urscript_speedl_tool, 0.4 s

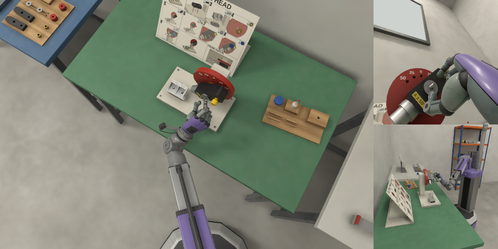R 54 987 373, 42 -10 90, 42 -86 -29, 16, tips 17 22 105, 18 72 105, 7 32 72, -8 28 66, -18 31 58. Base. Camera 1201, -1 96 27, 100 1 0

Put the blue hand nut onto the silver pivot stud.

speedl(in_tool([0.005, 0.001, -0.034, 0.00, 0.00, 0.00]), a=5)
rq_move(210)
set_thumb([0.003, 0.000, 0.000])
set_index([0.000, 0.000, 0.000])
set_middle([-0.001, 0.008, 0.021])
set_ring([-0.002, 0.008, 0.026])
set_little([-0.001, 0.001, 0.020])
set_base([0.000, 0.000, 0.000])
